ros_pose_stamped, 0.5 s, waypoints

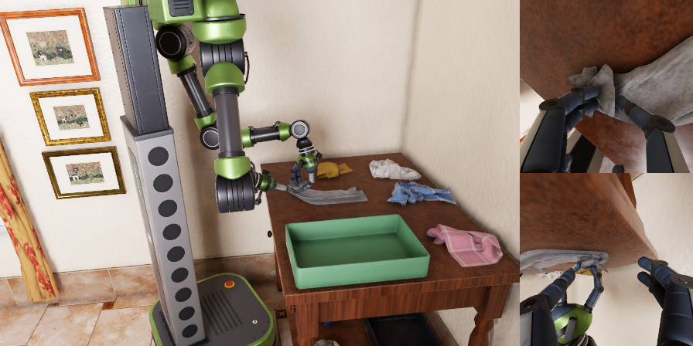R 319 -64 824, 69 46 -56, -55 83 1, 89, tips 0 -54 146, 12 52 147, -12 53 147. L 443 -54 799, -6 28 -96, 19 -94 -29, 23, tips 0 20 146, 12 -19 147, -12 -19 147. Base. Camera -328 -1252 1542, 39 81 -43, 89 -46 -5
right_pose: {position: {x: 0.3190, y: -0.0641, z: 0.8238}, orientation: {x: -0.253, y: 0.847, z: 0.137, w: 0.447}}
right_gripper: {position: 0.0893}
right_thumb: {thumb_x: 0.0000, thumb_y: -0.0539, thumb_z: 0.1457}
right_index: {index_x: 0.0115, index_y: 0.0525, index_z: 0.1468}
right_middle: {middle_x: -0.0115, middle_y: 0.0525, middle_z: 0.1469}
left_pose: {position: {x: 0.4428, y: -0.0539, z: 0.7993}, orientation: {x: -0.985, y: -0.098, z: 0.017, w: 0.144}}
left_gripper: {position: 0.0225}
left_thumb: {thumb_x: 0.0000, thumb_y: 0.0204, thumb_z: 0.1457}
left_index: {index_x: 0.0115, index_y: -0.0194, index_z: 0.1468}
left_middle: {middle_x: -0.0115, middle_y: -0.0191, middle_z: 0.1467}
base: {forward: 0.0000, left: 0.0000, turn_left: 0.000}

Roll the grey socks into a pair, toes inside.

right_pose: {position: {x: 0.3192, y: -0.0641, z: 0.8238}, orientation: {x: -0.253, y: 0.847, z: 0.136, w: 0.447}}
right_gripper: {position: 0.0898}
right_thumb: {thumb_x: 0.0000, thumb_y: -0.0537, thumb_z: 0.1456}
right_index: {index_x: 0.0115, index_y: 0.0526, index_z: 0.1465}
right_middle: {middle_x: -0.0115, middle_y: 0.0526, middle_z: 0.1465}
left_pose: {position: {x: 0.4423, y: -0.0523, z: 0.8113}, orientation: {x: -0.995, y: -0.098, z: 0.000, w: -0.030}}
left_gripper: {position: 0.0227}
left_thumb: {thumb_x: 0.0000, thumb_y: 0.0201, thumb_z: 0.1457}
left_index: {index_x: 0.0115, index_y: -0.0202, index_z: 0.1471}
left_middle: {middle_x: -0.0115, middle_y: -0.0196, middle_z: 0.1465}
